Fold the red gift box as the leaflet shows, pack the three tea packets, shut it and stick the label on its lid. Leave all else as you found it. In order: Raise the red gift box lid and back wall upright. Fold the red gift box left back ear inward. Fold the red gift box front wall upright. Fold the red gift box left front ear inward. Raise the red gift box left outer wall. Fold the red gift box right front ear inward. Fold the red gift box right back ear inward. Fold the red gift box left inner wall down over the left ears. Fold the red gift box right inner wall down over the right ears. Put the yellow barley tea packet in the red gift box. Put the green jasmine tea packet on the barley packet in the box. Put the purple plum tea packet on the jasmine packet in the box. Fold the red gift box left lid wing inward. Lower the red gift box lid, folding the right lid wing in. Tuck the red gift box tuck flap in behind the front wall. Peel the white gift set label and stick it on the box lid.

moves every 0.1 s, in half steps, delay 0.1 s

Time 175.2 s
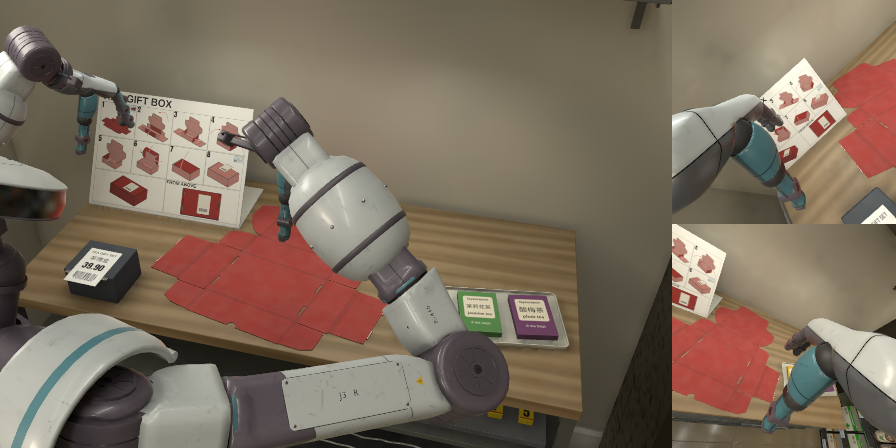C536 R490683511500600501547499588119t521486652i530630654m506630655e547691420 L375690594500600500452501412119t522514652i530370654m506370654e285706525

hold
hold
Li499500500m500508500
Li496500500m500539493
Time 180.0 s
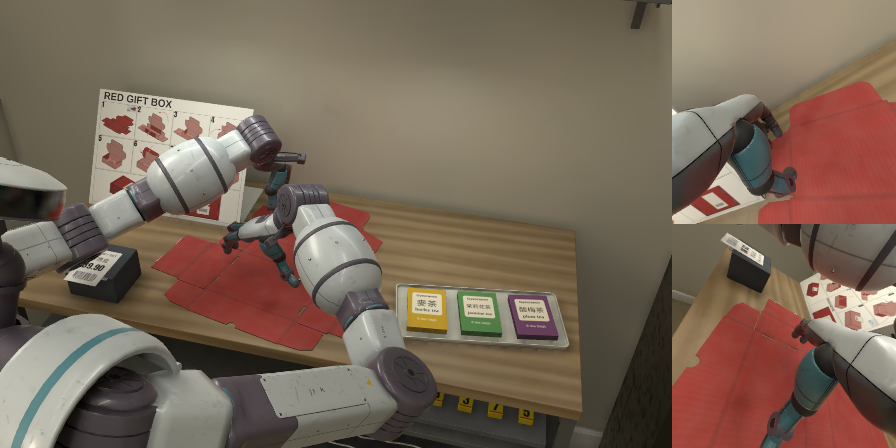C536 R464753555504600504421500562119t521459633i530656634m506657635e526720437 L468749615498600491486491402039t522483645i522401646m509446593e370718533

L502500501
R503500499 L502500501
hold
hold
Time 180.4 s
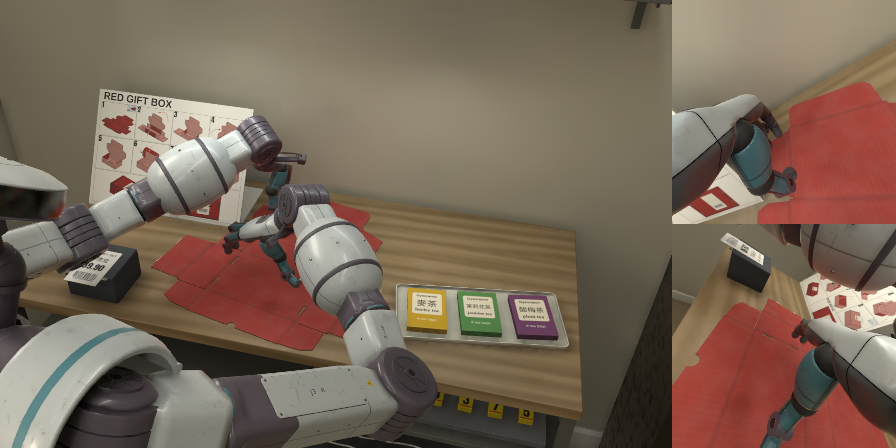C536 R464754555504600504421500562119t521459633i530656634m506657635e527720437 L469750615499600491485491401039t522483645i522401646m509446593e371718533

hold
Le493490505
Le482472515
Le476460523
L498502499e475456525
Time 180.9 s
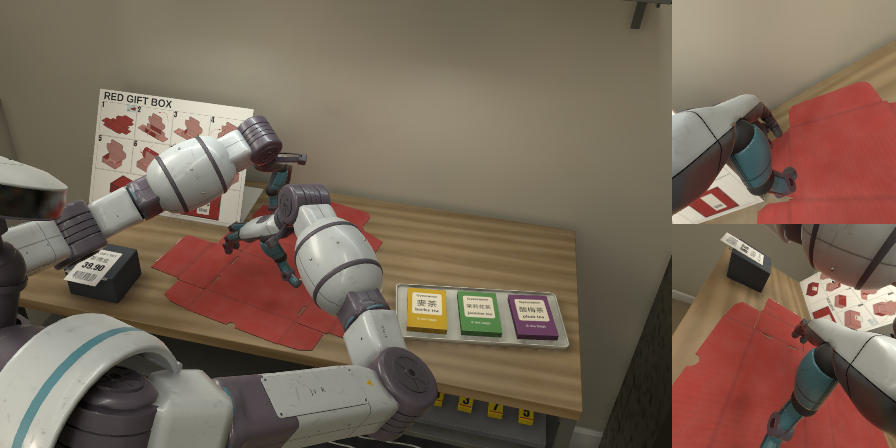C536 R464753555504600504421500562119t521459633i530656634m506657635e526720437 L469749615499600491485491401039t522483645i522401646m509446593e369715535

Le476452523
Le478450522
L500500500e481450522
L497502501e483450518
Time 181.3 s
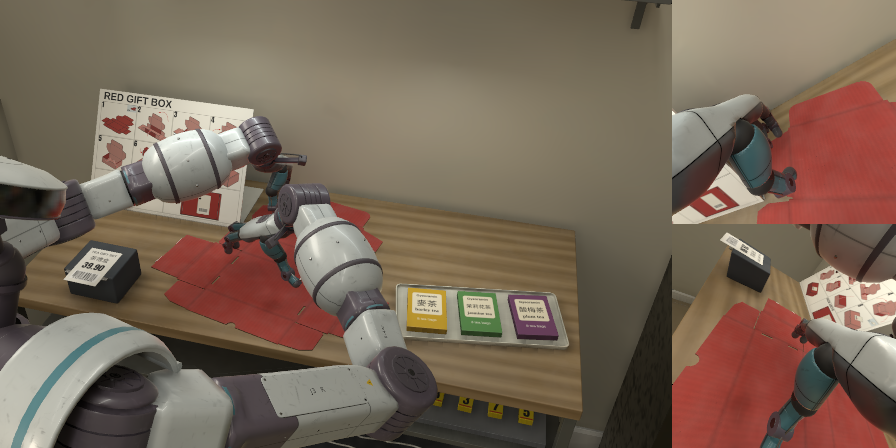C536 R464753555504600504421500562119t521459633i530656634m506657635e526720437 L469749615498600491486491401039t522483645i522401646m509446593e364705540

Le486446517
Le490448515
L497502501e491450513
Le495464509
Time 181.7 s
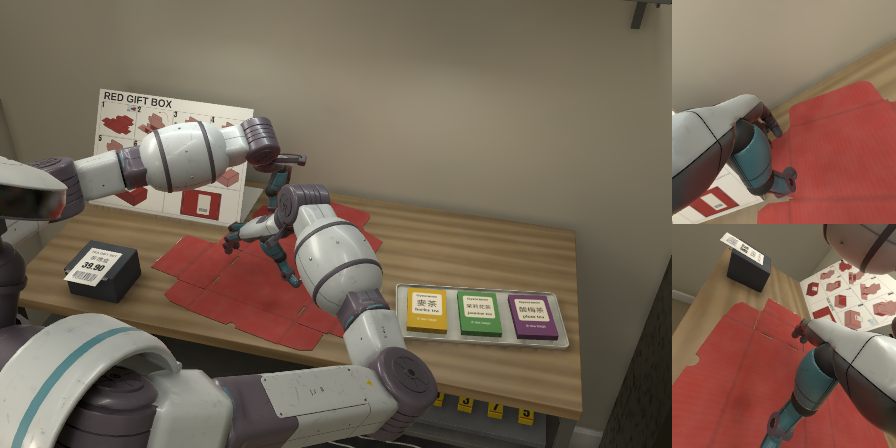C536 R464754555504600504421501562119t521459633i530656634m506657635e526720437 L469750615498600491486491401039t522483645i522401646m509446593e361694543

hold
hold
hold
Re504492500
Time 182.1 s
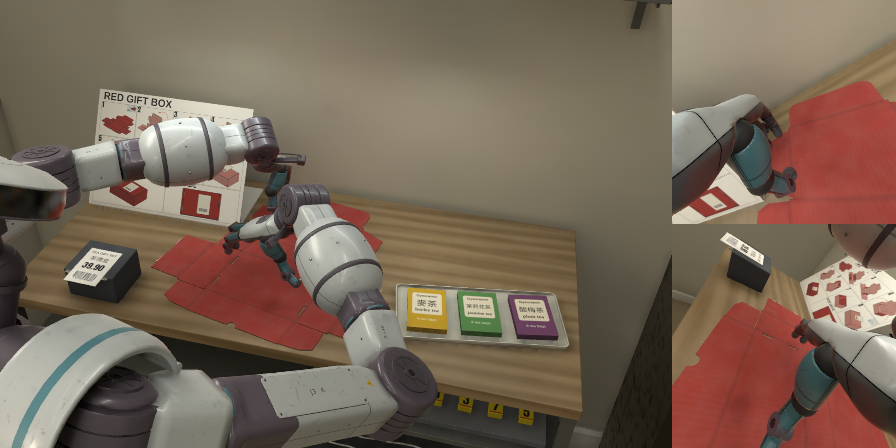C536 R464754555504600504421500562119t521459633i530656634m506657635e526720437 L469749615499600491486491401039t522483645i522401646m509446593e361689545

Re516472500
Re525452500
Re527446501
Re524446502
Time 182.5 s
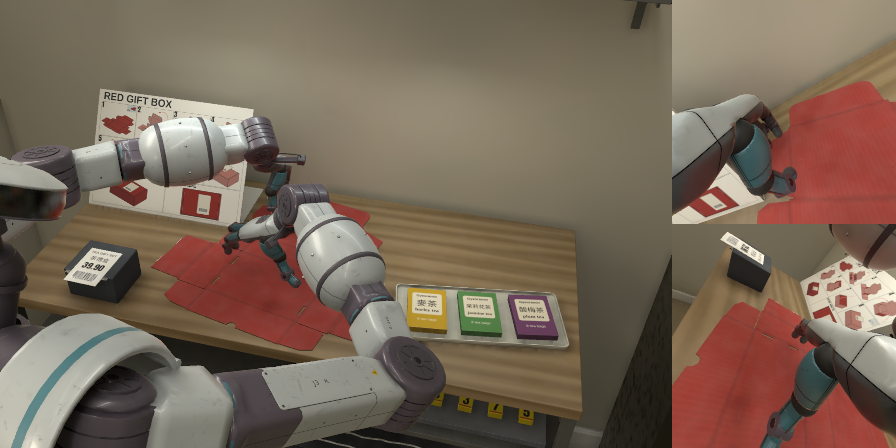C536 R464754555504600504421501562119t521459633i530656634m506657635e529714437 L469749615499600491486491401039t522483645i522401646m509446593e360689544

Re521446503
Re520444502
Re517446502
R500500500e511462504
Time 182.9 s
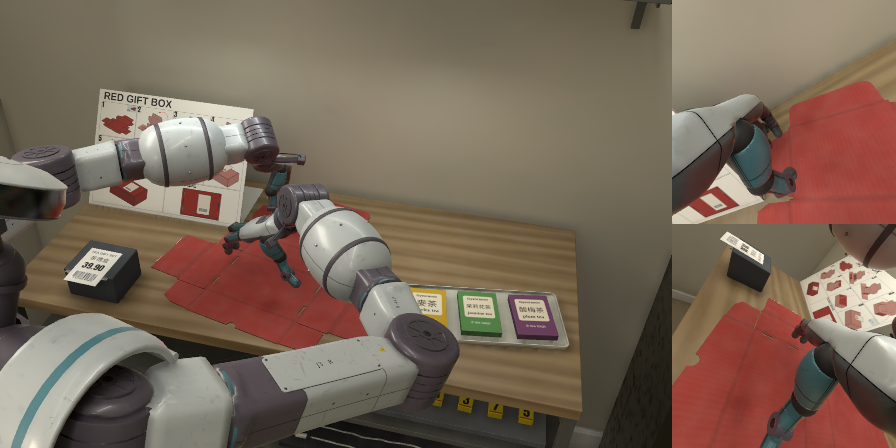C536 R464754555504600504421501562119t521459633i530656634m506657635e534702438 L469749615499600491486491401039t522483645i522401646m509446593e361689544

Re506482501
hold
hold
hold
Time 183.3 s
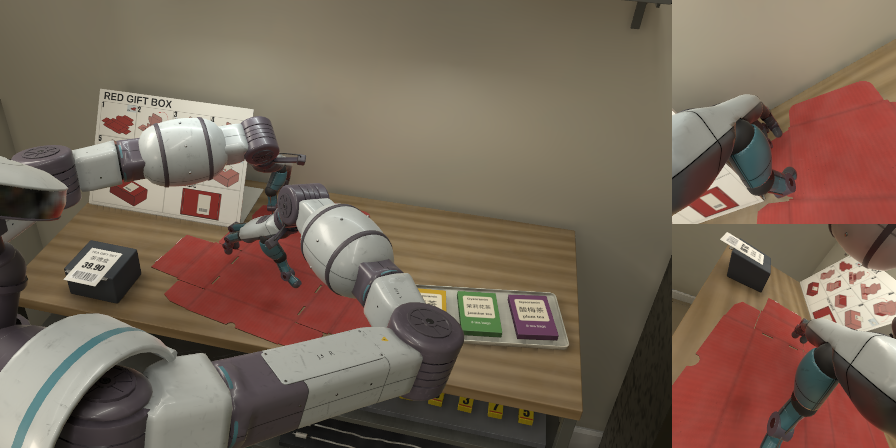C536 R464754555504600504421501562119t521459633i530656634m506657635e536697439 L469749615499600491486491401039t522483645i522401646m509446593e360689545

hold
R505538498
R511574497
R509570496
R504536500
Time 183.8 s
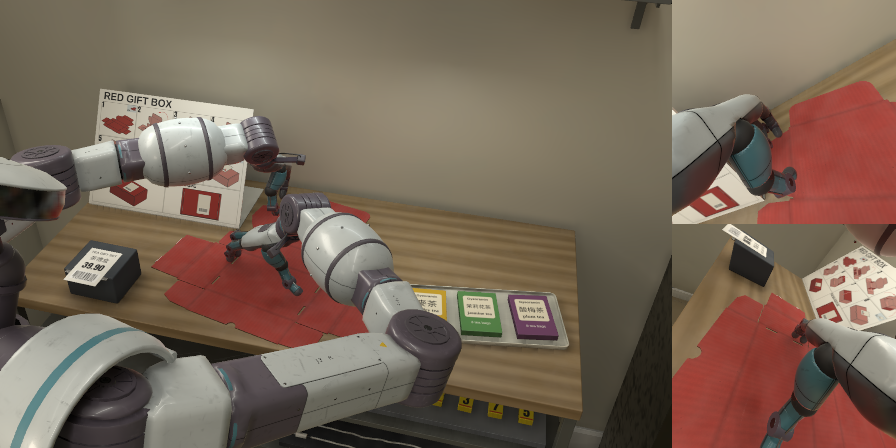C536 R465761554504600504421501562119t521459633i530656634m506657635e535701438 L469750615499600491486491401039t522483645i522401646m509446593e360689544

R500514500
R499510497498500499500m499499501
hold
Rm500498502
